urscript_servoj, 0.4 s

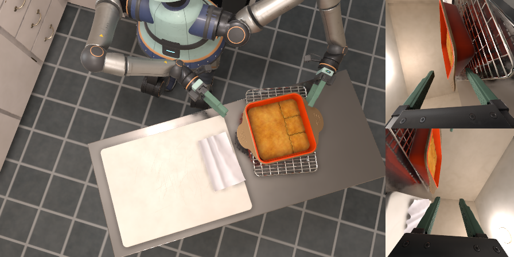R joints 110 -6 -108 113 -8 -55 -148, 348 264 138, 47 88 0, 0 0 100, 48. L joints 40 142 -103 107 -134 -68 -48, 217 559 80, 96 -20 -19, -19 4 -98, 80. Torso joints 249. Camera 631 234 1251, -17 -5 -98, -28 96 0
servoj([1.9184, -0.1026, -1.8898, 1.9762, -0.1370, -0.9686, -2.5857]) # right
rq_move(102) # right
servoj([0.7038, 2.4780, -1.7941, 1.8658, -2.3436, -1.1800, -0.8373]) # left
rq_move(1) # left
set_torso([0.249])

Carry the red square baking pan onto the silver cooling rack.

servoj([1.9173, -0.1031, -1.8904, 1.9754, -0.1382, -0.9687, -2.5852]) # right
servoj([0.7128, 2.4627, -1.8074, 1.8614, -2.3451, -1.1784, -0.8508]) # left
